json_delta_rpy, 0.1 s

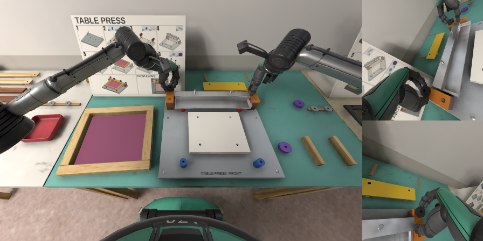R 554 -285 88, -1 0 -100, 88 -48 -1, 47, tips 12 11 124, 23 72 125, 6 73 125, -10 40 65, -22 39 59. L 556 48 86, 0 1 -100, -76 65 0, 19, tips 14 -30 124, 23 -66 125, 6 -62 124, -10 -43 56, -22 -41 51. Base. Head 0 46. Camera 144 1 441, 57 0 -82, 0 -100 0

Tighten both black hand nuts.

{"right": {"position": {"x": 0.4, "y": 0.1, "z": -0.1}, "rotation": {"roll": 0.1, "pitch": 0.1, "yaw": 9.9}, "grip": 0.39, "thumb": {"thumb_x": 0.7, "thumb_y": 2.9, "thumb_z": -0.1}}, "left": {"grip": 0.04}, "base": {"forward": 0.1, "left": -0.1, "turn_left": 0.0}}
